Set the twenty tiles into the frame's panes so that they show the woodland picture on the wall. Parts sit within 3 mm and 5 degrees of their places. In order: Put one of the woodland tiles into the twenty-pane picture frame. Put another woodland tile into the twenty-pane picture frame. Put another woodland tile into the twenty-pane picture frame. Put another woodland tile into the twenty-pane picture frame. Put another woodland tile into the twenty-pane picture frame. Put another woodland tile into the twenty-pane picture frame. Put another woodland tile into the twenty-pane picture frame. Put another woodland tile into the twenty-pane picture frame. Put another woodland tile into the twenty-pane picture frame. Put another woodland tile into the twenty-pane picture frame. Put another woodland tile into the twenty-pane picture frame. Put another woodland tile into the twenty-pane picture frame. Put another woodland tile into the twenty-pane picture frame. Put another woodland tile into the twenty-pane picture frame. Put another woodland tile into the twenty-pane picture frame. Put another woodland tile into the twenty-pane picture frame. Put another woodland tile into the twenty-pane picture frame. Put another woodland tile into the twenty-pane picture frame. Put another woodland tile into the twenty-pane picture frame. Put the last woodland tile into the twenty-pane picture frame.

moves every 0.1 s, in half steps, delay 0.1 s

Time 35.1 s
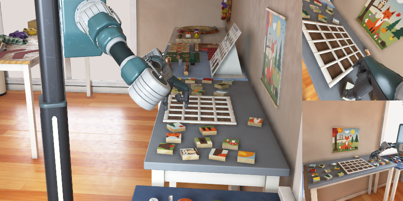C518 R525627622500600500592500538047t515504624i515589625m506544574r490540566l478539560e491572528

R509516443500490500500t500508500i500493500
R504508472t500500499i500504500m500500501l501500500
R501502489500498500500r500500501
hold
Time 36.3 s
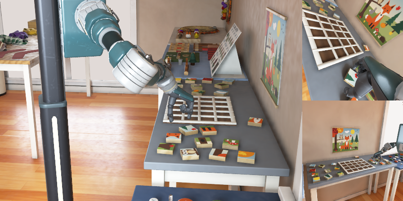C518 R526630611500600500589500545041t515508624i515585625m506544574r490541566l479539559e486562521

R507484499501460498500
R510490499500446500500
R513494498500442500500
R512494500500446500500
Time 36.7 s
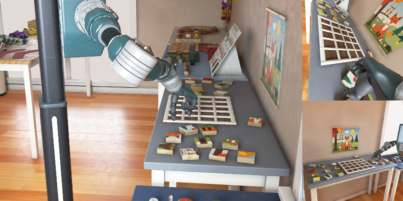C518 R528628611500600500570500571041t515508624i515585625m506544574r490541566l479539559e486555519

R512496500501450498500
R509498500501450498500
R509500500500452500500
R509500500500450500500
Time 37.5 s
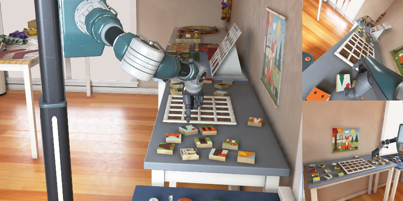C518 R534628610500600500500500600041t515508624i515585625m506544574r490541566l479539559e494558524

R511516501500438500500
R507514499500454500500
R503508499500474500500
hold
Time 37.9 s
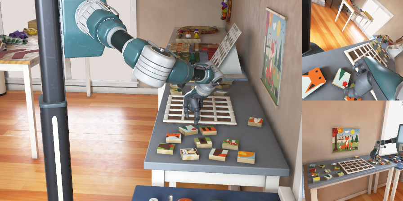C518 R537632610500600500461500592041t515508624i515585625m506544574r490541566l479539559e500562529

hold
R496500503
hold
hold
hold
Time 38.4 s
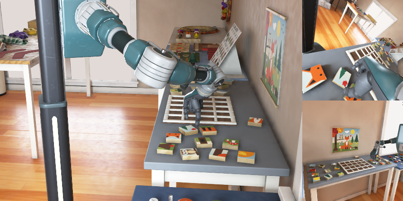C518 R537632610500600500459500591041t515508624i515585625m506544574r490541566l479539559e500563530

R498520499
R500540496t500504500i500497500
R501540498t500506500i500495500
R500526500i500495500
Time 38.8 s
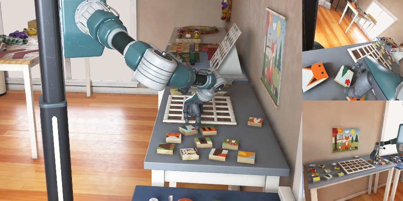C518 R537639609500600500459500591035t515512624i515582625m506544574r490541566l479539559e500565531

R497514501t500504500i500495500
Rt500503500i500495500
Rt500501500i500498500
R499500502t500505500i500494500m500500498r500500498l500500499
Rt501509499i501491499m500500497r500500497l500500497
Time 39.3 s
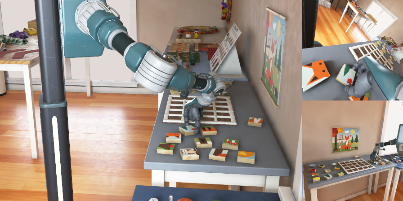C518 R537640609500600500459500591032t515514624i515579625m506544574r490541565l479539559e500566531

hold
R497496501t501511499i501489499m500500497r500500497
R497480501m500500497r500500497l501501498
R500460504500498500500m500500497l501501498
R505446519501488498500m500500497r500500497l501501498
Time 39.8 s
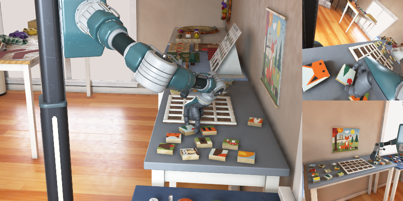C518 R537637609500600500459500591031t515514624i515579626m506544570r490540562l479540556e500564531

R513444539502476497500m500500497l500500498
R525456574503458495500
R536472603504440493500m500500497r500501497l500500498e585528607
R545484624507426492500
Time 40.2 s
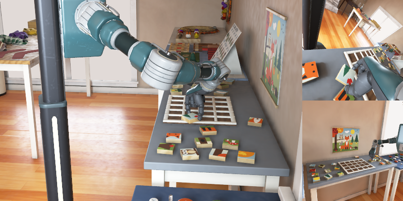C518 R542628620503600502439500580032t515514624i515579626m506544566r490540559l479540553e512568543

R550492631508420493500t500511499m500500497l500501498
R546506627507422495500
R541514615507430495500m500501498r500501499
R530518590507444495500
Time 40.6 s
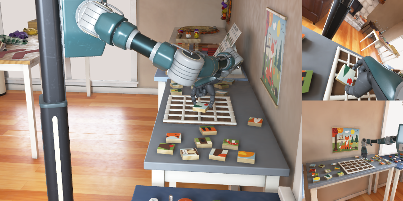C518 R554628646503599510406499535031t515515624i515579626m506544563r490541557l478541551e528571579

R522516563506462497500
R510510531504480497500r499501499l500501499
R503502511501492498500
hold
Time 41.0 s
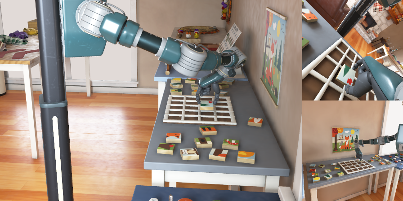C518 R558630658501599514401500511032t515515624i515579626m506545563r490542556l478542551e530570594

hold
hold
R501512503
R503526504
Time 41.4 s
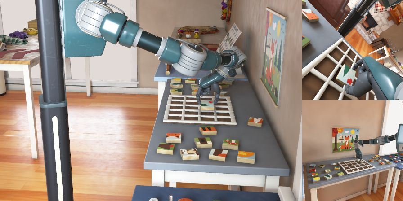C518 R558630658502599514401500510032t515515624i515579626m506545563r490543556l478542550e530571594

R501530503
R498522499
R497512496
R496504495t501508499i500492499
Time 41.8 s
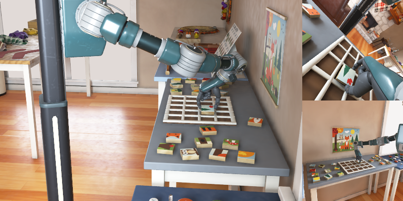C518 R559636658501599514401500510032t515515624i515579626m506545563r490543556l478542550e529573596

R496502495t500503500i500497500
R497500496t500499500i500501500
Rt500499500
Rt500498500i500502500
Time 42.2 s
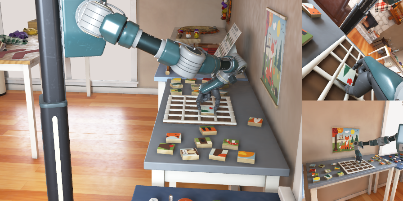C518 R559637657502599514401500510034t515513624i515580626m506545563r490543556l478542550e529573595

Rt500498500i500502500
Rt500497500i500503500
Rt500498500i500502500m500499502r500499502l500499501
Ri500501500m500499506r500499504l500499503
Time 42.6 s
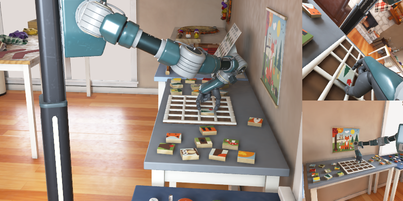C518 R559637657502599514401500510037t515511624i515583626m506545563r490543556l478542550e529573595

Rl501498506
Rm500500506r500499506l501499504
R497496501m500500506
R497486501m500500505r500500503l501499503e505488498
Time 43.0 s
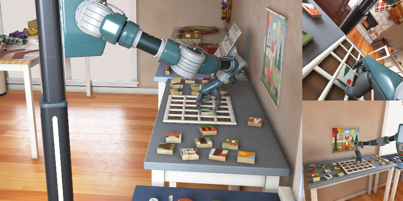C518 R559636657502599514401500510038t515510624i515583626m506544570r490541562l478540556e529573595

R497472498500502500500m500500504r500500502
R502464485500508500500r500500502l501499503
R504464468498516499500t500498500i500502500l500500502
R512472438497528501500r500500501
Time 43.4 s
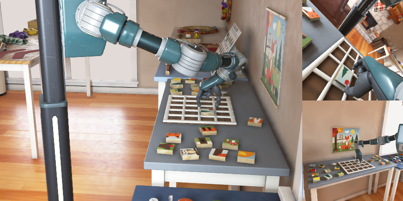C518 R560630653503599513401501516038t515510624i515583626m506544574r490541565l479539559e530570589

R515482412497542501500r500499501
R519490392496550503500
R523494385496554503500e471490388
R523498385496556503500e465486394
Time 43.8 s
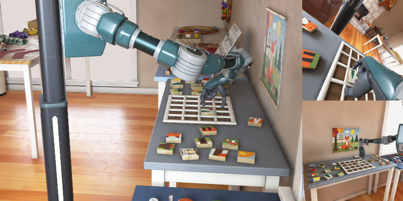C518 R563627635505599510410500544041t515508624i515585626m506544574r490540566l478539559e525569566

R524500383496556503500e459486401
R522500382496556503500
R522498382496556503500
R524498383498556503500
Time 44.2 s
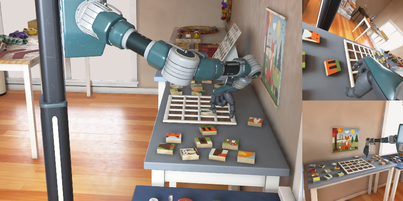C518 R568627609506600505436500577041t515508624i515585626m506544574r490540566l478539559e515566546

R524500383497556505500
R524502383497556505500e460478445
R524500383498556503500e463476452
R523500380498554503500e463480459
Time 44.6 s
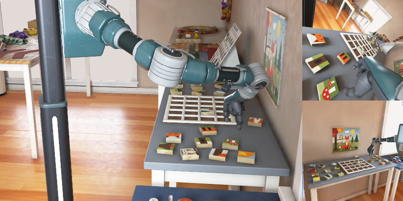C518 R573627583504600502473500596041t515508624i515585626m506544574r490540566l478539559e506562534

R522504382498554503500e470484467
R523510389498552503500
R520516399500548504500
R514518421501538503500
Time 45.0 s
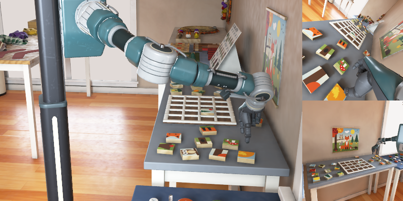C518 R578629559501600500512500599041t515508624i515585626m506544574r490540566l478539559e500559528

R510516446499526502500
R503508474498514499500
R499502493
hold
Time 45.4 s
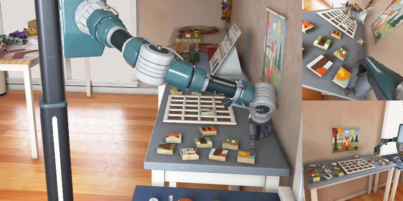C518 R580632548500600500529500596041t515508624i515585626m506544574r490540566l478539559e498560527

hold
hold
R495518502
R495536502t500503500i500498500
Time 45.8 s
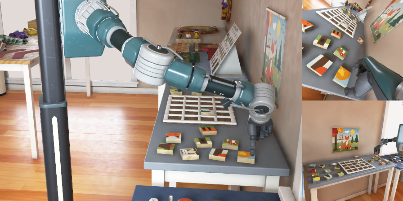C518 R579633548501600500528500596041t515508624i515585626m506544574r490540566l478539559e499560528

R495538502t500505500i500496500
R497526501i500496500
R497512501500500500500t500504500i500495500
Rt500504500i500495500
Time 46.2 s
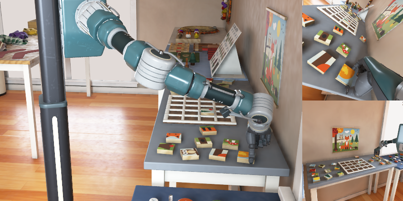C518 R579640548500600500528500596034t515513624i515581626m506544574r490540566l478539559e500564530

Ri500495500
Rt500501500i500498500
Rt501506499i501494499m500500498r500500498l500500499
Rt501510499i501491499m500500497r500500497l501500497
hold
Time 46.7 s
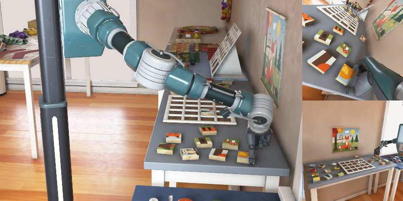C518 R579640548500600500528500596032t515514624i515579625m506544572r490540564l479539558e500564530

Rt501511499i501489499m500500497r500500497
Rm500500497r500500497l501501498
Rm500500497l501500498
Rm500500497r500500497l500500498
Rm500500497l500500498
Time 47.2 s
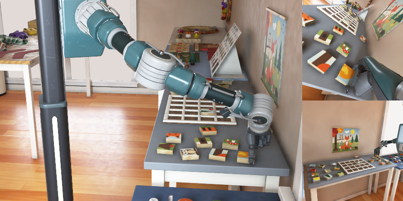C518 R579639548500600500528500596032t515514624i515578625m506544568r490540561l479540555e500564530

Rm500500497r500501497l500500498
hold
R495486502m500500497r500501498l500501498
R496468503
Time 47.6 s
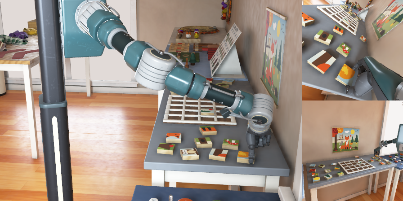C518 R579639548500600500528500596032t515514624i515578625m506544565r490541558l479540553e499563529

R497452510500502500500
R497444526500506500500m500501499r500501499l500501499
R496450553498516499500e488468480
R495464587499526497500
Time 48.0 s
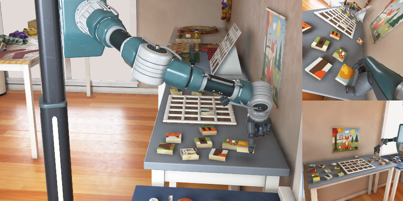C518 R579629553500600499534500594032t515514624i515578625m506544563r490541557l478541551e496557525

R494478609499532497500r499502499
R493490615499534497500
R493494611499534497500
R494496604499530497500
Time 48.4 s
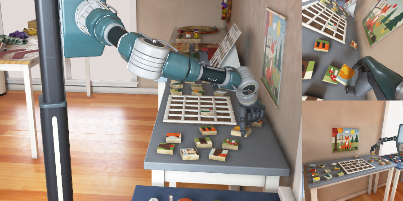C518 R579626576502600498555501583032t515514624i515578625m506545563r490543556l478542551e496555524

R494496597499528497500
R494496593499528497500
R493498595498530499500
R494500602497532498500
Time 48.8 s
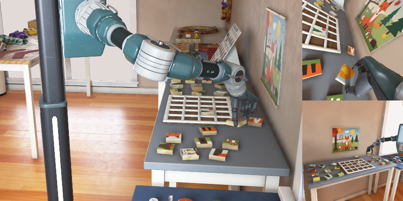C518 R579626599503600496573501568032t515514624i515578625m506545563r489543556l478542551e501558529

R494500613497534496500
R493498624497538496500e552546570
R493498631497540498500e558550589
R495496632497540498500e559552608
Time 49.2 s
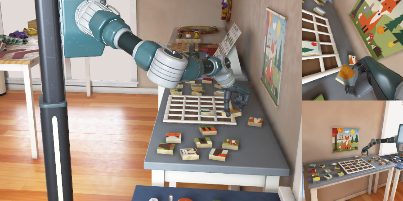C518 R578626622503600493587500549032t515514624i515578625m506545563r489543556l478542551e512568543

R495498632495540497500e555550623
R493498631495540497500e549544637
R492498633497540498500e541534649
R492498633497540498500e530524656
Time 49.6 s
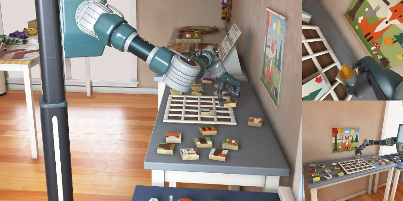C518 R578626650502599490598500521032t515514624i515578625m506545563r489543556l478542551e523577572

R492504629494538499500e518516661
R493512620496536500500e504508658
R494518602497530498500e491502635
R495516575497522498500
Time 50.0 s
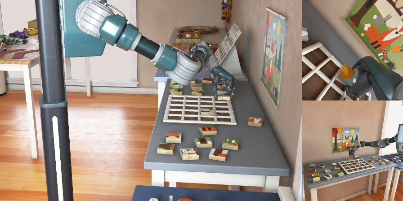C518 R578629675499599487600501495032t515514624i515578625m506545563r489543556l478542551e525579604

R495510545498514499500
R497504521
hold
hold
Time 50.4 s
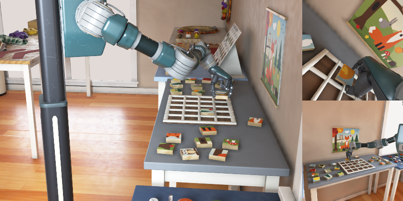C518 R578630681498599486599500489032t515514624i515578625m506545563r489543556l478542551e524579613

hold
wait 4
R498500499
hold
R497500501
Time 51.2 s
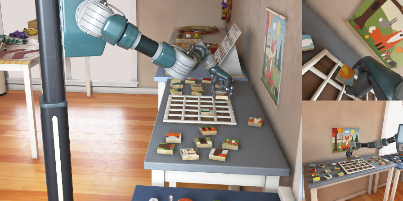C518 R578630681498599486599500489032t515514624i515578625m506545563r489543556l478542551e524579612

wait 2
R498512503
R499526506500502500500
R500528504
R499520502
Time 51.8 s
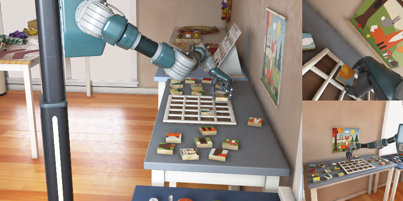C518 R578634681498599486599501488032t515514624i515578625m506545563r489543556l478542551e522580614

R498512503
R497506505t500508499i500492499
R498502508t500503500i500497500
Rt500499500i500501500
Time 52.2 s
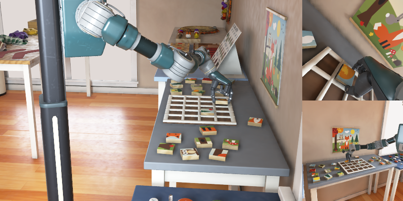C518 R579637682498599486599500488032t515514624i515578625m506545563r489543556l478542551e522581615

R498498503t500499500
Rt500498500i500502500
Rt500497500i500502500
Ri500502500
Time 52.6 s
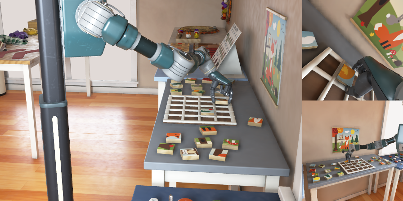C518 R579637682498599486599500488035t515512624i515581626m506545563r489543556l478542551e522581616

Rt500499500m500500501r500499501l500500501
Ri500501500m500499505r500498504l500499504
Rm500498507r500499503l500499503
Rm500498508r500499506l501498505
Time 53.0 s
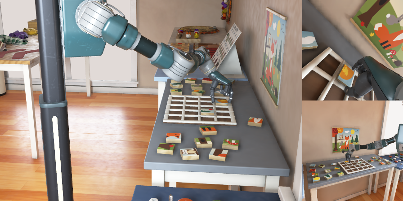C518 R579637683498599486599500488037t515511624i515582626m506543567r490541559l478541554e522581616

R497498501m500500506l501500503
R497486501m500501504r500500503l500500503
R496472503501498498500r500500502l500500502
R493464512501490498500r500500502
